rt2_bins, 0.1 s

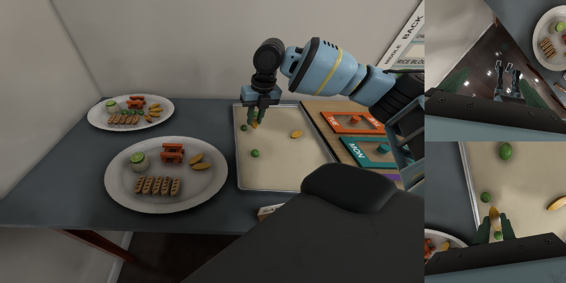R 489 -402 74, 0 0 -100, -43 -90 0, 23. L 374 256 310, -1 0 -100, 0 -100 0, 110. Base. Head -32 45. Camera 187 -43 422, 60 -37 -71, -53 -85 0

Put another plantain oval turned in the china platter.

0 123 146 128 126 127 136 206 128 128 128 128 128 128 0 128 128 128 128 128
